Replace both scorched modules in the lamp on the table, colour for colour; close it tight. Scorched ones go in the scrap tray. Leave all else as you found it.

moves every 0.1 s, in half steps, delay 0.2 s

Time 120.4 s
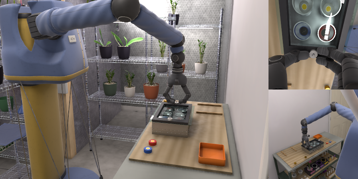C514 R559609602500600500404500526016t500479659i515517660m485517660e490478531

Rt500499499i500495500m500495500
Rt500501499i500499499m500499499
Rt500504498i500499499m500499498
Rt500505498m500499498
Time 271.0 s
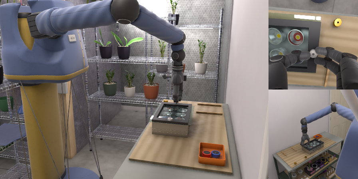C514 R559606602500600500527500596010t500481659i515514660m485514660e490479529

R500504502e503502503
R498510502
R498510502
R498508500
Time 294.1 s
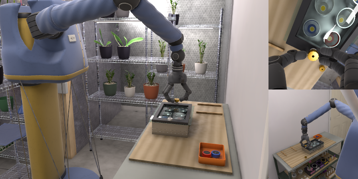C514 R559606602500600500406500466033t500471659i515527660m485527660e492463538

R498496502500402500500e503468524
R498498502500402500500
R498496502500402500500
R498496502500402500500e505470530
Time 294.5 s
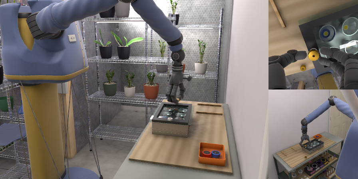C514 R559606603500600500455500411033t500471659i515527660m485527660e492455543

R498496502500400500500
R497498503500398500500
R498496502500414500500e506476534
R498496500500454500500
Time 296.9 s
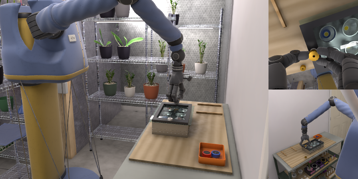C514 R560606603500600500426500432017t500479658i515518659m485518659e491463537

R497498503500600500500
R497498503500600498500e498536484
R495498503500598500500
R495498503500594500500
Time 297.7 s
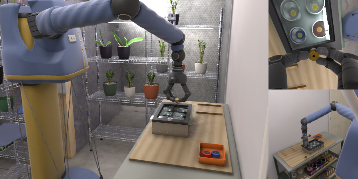C514 R560606602500600501428499570017t500479659i515518659m485518660e490478530

R495498505500594500500
R495498505498596498500e502528498
R497498505500596498500
R497498505500596500500
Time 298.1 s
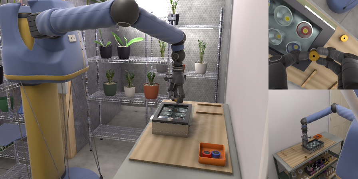C514 R559606602500600501493499600017t500479659i515518659m485518660e489484527

R497498505500596500500i500493496e499530494
R497498505500596500500
R497498505500594498500
R499498504500594498500
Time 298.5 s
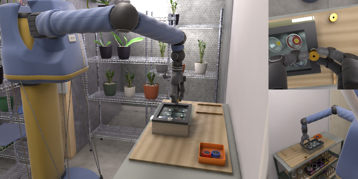C514 R559606602500600500562500579016t500479659i515518659m485518660e489490526

R499498504500596500500e502524498
R499498504500582500500
R499498504500544500500
hold
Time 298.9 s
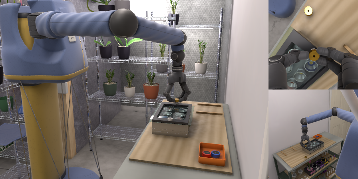C514 R559606602500600500598500519016t500479659i515518659m485518660e488495525

hold
Rt500507496i500494497m500495498e502490502
R498498502500496498500t500503499i500497499m500498499e501482504
R499498504500494498500t500499500i500501500m500501500e503480505
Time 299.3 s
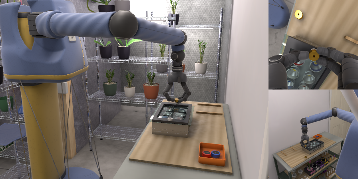C514 R559606602500600501600500508016t500479659i515518659m485518660e488495525

R498498502500492500500t500498500i500502500m500502500e503486505
R500498502500476500500t500497500i500503500m500503500e501502504
R498500502500456500500t500497500i500504500m500504500
R498496500500432502500t500494500i500506500m500508500
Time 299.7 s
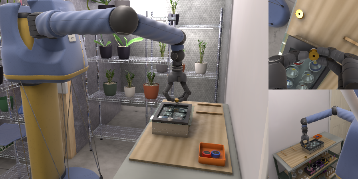C514 R559606602500600500599500514021t500476659i515519659m485520660e488491526

R498494502498414500500i500505501
R497498503498406500500t500498500i500504501m500504500e506478509
R498496502500404500500m500501500
R500496502500406500500e504472509
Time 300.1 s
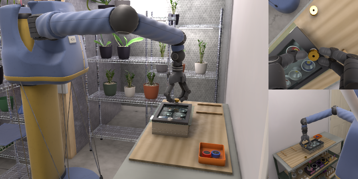C514 R559607602500600500577500564033t500471659i515525660m485527660e489488527

R496500501500406502500
R500496502500406500500
R498496502500404500500e505474511
R498496502500402500500
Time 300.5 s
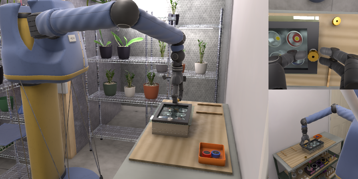C514 R559607602500600500505500600033t500471659i515527660m485528660e489482528

R499496504500402500500
R497498503498402500500e506472517
R500496502500402500500
R500496502500402500500e506472519
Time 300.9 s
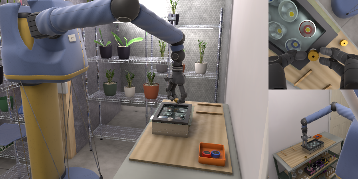C514 R559607602500600500443500582033t500471659i515527660m485528660e490475531

R498496502500400500500
R499496504500400500500e504466520
R498498502500402500500
R498498502500402500500
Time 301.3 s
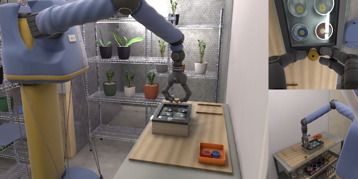C514 R559607602500600500402500520033t500471659i515527660m485528660e491467535

R498496502500402500500
R498496502500402500500e506466527
R497496503500404500500
R497496505500402500500
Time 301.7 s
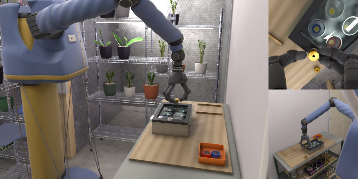C514 R559607602500600500415500447033t500471659i515527660m485528660e492459540

R498498502500400500500
R498498500498400500500e506468536
R498496500498398500500
R498496502500396500500
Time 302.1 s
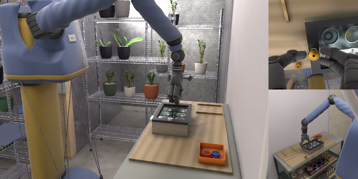C514 R559607602500600500474500403033t500471659i515527660m485528660e493452546

R498496502500396500500e504468538
R498498500500420500500
R498496502500462500500
hold
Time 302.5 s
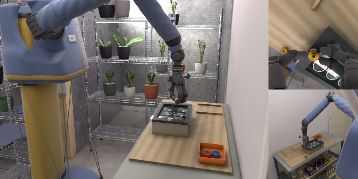C514 R559607602500600500549500413033t500471659i515527660m485528660e493444554

R498496502500500500500
hold
Rt500509500i500492500m500492500
Rt500513500i500488500m500488500
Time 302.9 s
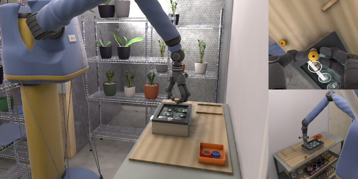C514 R559607602500600500556500417033t500471659i515527660m485528660e493443554

Rt500507500i500493500m500492500
Rt500499498i500502499m500502499
Rt500502496i500500497m500501497
Rt500506495i500497497m500497497
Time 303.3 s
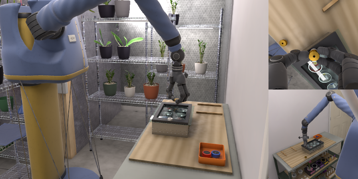C514 R559606603500600500556500417020t500477660i515520661m485520660e493443554

R498498502500522500500i500496498e502524481
R498496502500564500500t500509496i500494498m500494498
R498496500500592500500t500508497m500494499
R498496500500600500500i500494499
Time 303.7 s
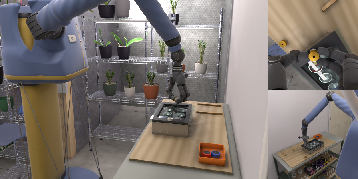C514 R559607603500600500537500407018t500479657i515519658m485520658e493447550

R498496500500602498500t500508496
R498496500500598498500t500509496i500494498
R498498500500600500500m500494498e500542473
R496498501500600500500
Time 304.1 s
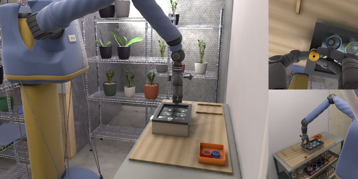C514 R560607603500600500471500404017t500479658i515518659m485519659e492456542

R496498501500600498500
R496498501500600498500
R497498503500600500500e500538482
R495498503500600500500
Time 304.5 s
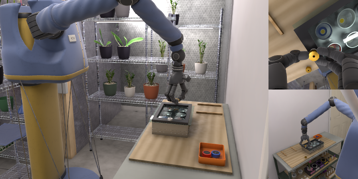C514 R560607602500600500413500451017t500478658i515518659m485518659e491464537

R495498503500598498500
R495498503500600498500e498540482
R495496503500600500500
R495498505500598500500
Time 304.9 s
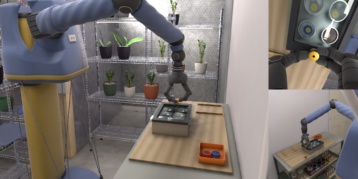C514 R560607602500600500403500525017t500478659i515518659m485518659e491472532

R497498505500596498500e500538490
R497498505500594498500
R497498505500594500500e498530490
R497498505500596500500
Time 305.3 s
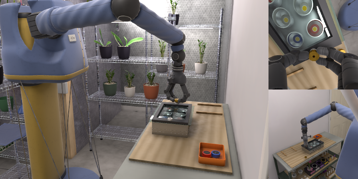C514 R560607602500600500447500585017t500478659i515518659m485518659e490479529

R497496505500596500500
R497496505500594500500e498532492
R497498505500596498500
R499496504498596498500
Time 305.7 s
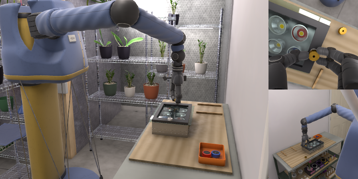C514 R559607602499600501526499597017t500479659i515518659m485518659e489486527

R499496504500596500500e499524496
R499498504500594500500
R499496504500596500500
R499496504500596500500
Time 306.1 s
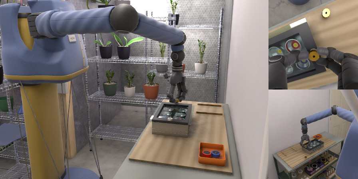C514 R559607602500600501578500562017t500479659i515518659m485518659e488491526

R498496502500570498500
R498498502500530500500e502504500
R500496502500506500500
hold
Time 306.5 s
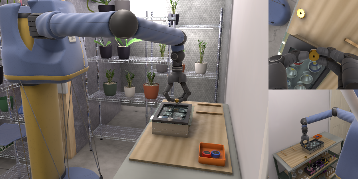C514 R559607602500600501600500508017t500479659i515518659m485518659e488495525

Ri500496499m500494497
R500498502t500504498i500498499m500497498
R500498502500496500500t500499500i500499500m500500501
Rt500498500i500502500m500502500e503478505
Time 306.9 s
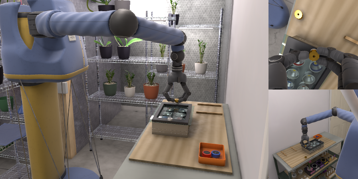C514 R559607602500600501600500508017t500478659i515518659m485518659e488495525

R498498502498494500500t500498500i500503500m500503500e506468509
R498498502498482500500t500497500i500505500m500504500e503490503
R498498502500464500500t500494500i500507500m500506500
R496498501500442502500m500505500
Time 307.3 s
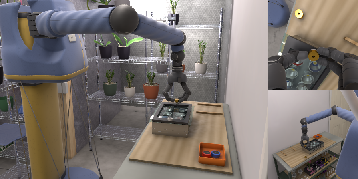C514 R559607602500600500599500515024t500475659i515521659m485521659e489490526

R498494500500420500500t500498500
R498498502500408500500i500502501m500502501
R498498502500404500500e504476507
R498496502500406500500
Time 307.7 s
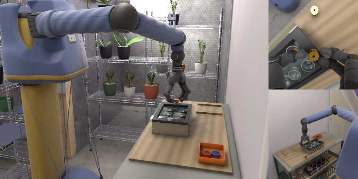C514 R559607602500600501575500566033t500471659i515526660m485526660e489488526

R498496502498406500500
R498498502498406500500e507474515
R500496502500404500500
R498496502500402502500
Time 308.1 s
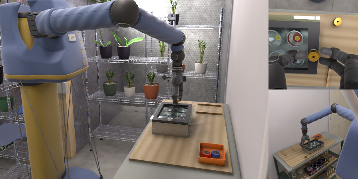C514 R559607602500600500513500599033t500471659i515527660m485527660e490481529

R498498502500402500500e505472515
R498496502500402500500
R498496502500402500500
R498498502500400500500e506472519
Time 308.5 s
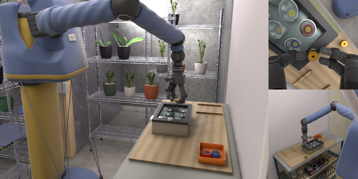C514 R559607602500600500442500581033t500471659i515527660m485527660e491474531

R498496502498402500500
R499494504500402500500
R499496504500400500500e504470520
R498498502500402500500
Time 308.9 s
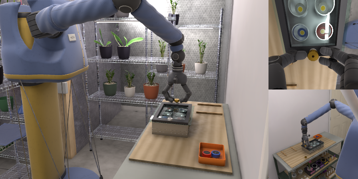C514 R559607602500600500400500509033t500471659i515527660m485527660e491467535

R498496502500402500500
R498498500500402500500e506468525
R498498502500402500500
R499496504500402500500
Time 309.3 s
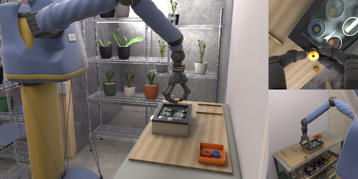C514 R560607602500600500421500438033t500471659i515527660m485527660e492459540

R497496503500402500500
R498496502500400500500e506468534
R498496502500400500500
R498496502500398500500
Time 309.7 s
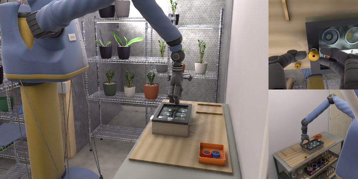C514 R559607602500600500477500403033t500471659i515527660m485527660e493451547

R498496502500398500500e505468542
R498496502500406500500
R498496502500444500500
hold
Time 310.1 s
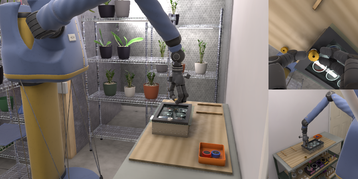C514 R559607603500600500550500413033t500471659i515527660m485527660e493442555

hold
Rt500502500i500499500m500499500
Rt500510500i500491500m500490500
Rt500502499i500499499m500499499
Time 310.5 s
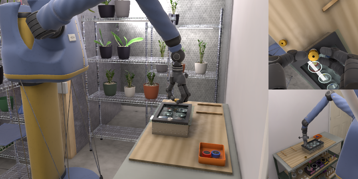C514 R559607602500600501556500417033t500472659i515527660m485527660e493442556

Rt500505497i500496498m500496498
Rt500508495i500495497m500495497
Rt500511494i500492496m500492496
Rt500510495
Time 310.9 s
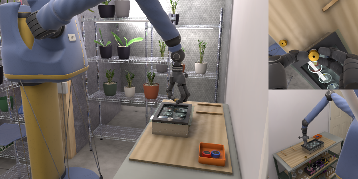C514 R559607603500600501556500417021t500477657i515521658m485521659e493442556

R498496500500526500500t500512496i500493498m500491497e501524477
R498496500500568498500t500511495i500493498
R500496498500594498500t500511495i500492498m500490497
R498496500500598500500i500492497m500490496
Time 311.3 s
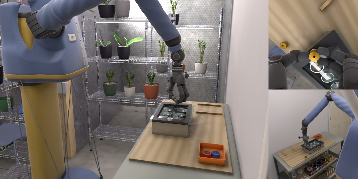C514 R559607603501600500526500403018t500479657i515519658m485520659e493445552

R498498500500600500500t500512494
R498498500500602500500
R496498501500602500500
R496498501500602500500e501542475
